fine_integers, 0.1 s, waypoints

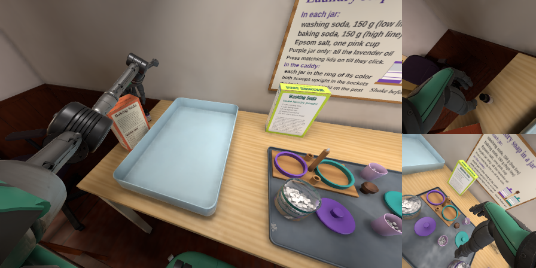R 398 -392 290, 0 0 -100, 97 26 0, 96, tips 16 -12 123, 21 106 124, 4 106 125, -13 107 122, -28 104 102. L 648 535 132, 0 0 -100, -25 -97 0, 34, tips 15 -23 124, 24 -72 125, 6 -72 125, -10 -40 66, -21 -39 60. Base. Head 18 37. Camera 138 27 497, 68 25 -69, 31 -95 -4
39802,-39165,29034,-19085,-24886,-23,9600,1558,-1230,12282,2109,10574,12421,398,10636,12531,-1252,10673,12161,-2814,10438,10221,64845,53530,13160,31146,-3931,-63,3416,1520,-2250,12395,2354,-7156,12505,610,-7176,12475,-973,-3981,6617,-2122,-3933,5963,0,0,0,3133,6440

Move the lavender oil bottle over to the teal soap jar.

39843,-39138,28985,-19085,-24886,-26,9600,1523,-1262,12268,2112,10562,12425,393,10631,12533,-1256,10666,12164,-2816,10434,10224,64845,53530,12760,31086,-4033,142,3393,1535,-2234,12395,2351,-7162,12503,608,-7182,12471,-977,-3984,6580,-2059,-3956,5979,3,-1,0,3038,6428
